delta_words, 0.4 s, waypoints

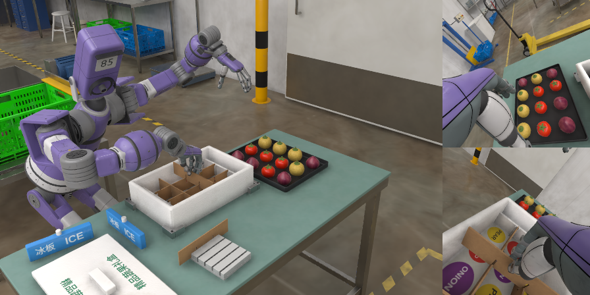R -140 801 1377, 3 100 9, 62 -9 78, 0, tips 15 41 124, 21 53 126, 5 53 124, -13 51 122. L 25 603 1689, 0 100 0, -89 0 45, 96, tips 15 12 123, 21 -106 124, 4 -106 125, -13 -107 122. Base. Camera 905, -2 46 89, 100 4 0

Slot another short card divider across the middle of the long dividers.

R down 17 tipaway 0t503533482i498478489m500493496r501496498 L right 0
